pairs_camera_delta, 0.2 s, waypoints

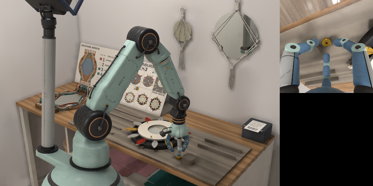R 179 271 1672, 2 93 37, -1 -37 93, 40, tips 0 -28 147, 24 14 147, -24 14 146. Base. Camera 950, -2 -92 -38

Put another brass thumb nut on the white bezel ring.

position x=+2 y=+9 z=+4 grip=+1 thumb thumb_x=+0 thumb_y=+0 thumb_z=+0 index index_x=+0 index_y=-1 index_z=+0 middle middle_x=+0 middle_y=+0 middle_z=+0 | base forward=+0 left=+0 turn_left=+0.0
